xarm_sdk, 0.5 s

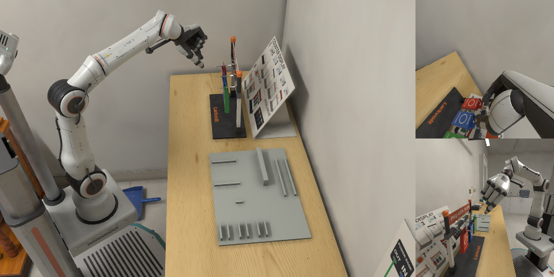R 667 96 311, 45 -30 -84, 56 83 0, 22, tips 21 36 176, 22 96 178, 9 62 105, -14 57 94, -31 55 85. Base. Camera -112 -1056 1168, 42 60 -68, 80 -60 -3
arm.set_servo_cartesian([667.2, 96.2, 311.1, 179.9, 32.5, 145.7])
arm.set_gripper_position(138)
arm.move_thumb(21.0, 35.8, 176.4)
arm.move_index(21.5, 96.4, 177.9)
arm.move_middle(8.8, 61.9, 105.4)
arm.move_ring(-14.1, 57.2, 93.7)
arm.move_little(-30.5, 55.5, 84.8)
base.move(0.0, 0.0, 0.0)

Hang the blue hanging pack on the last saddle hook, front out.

finish()
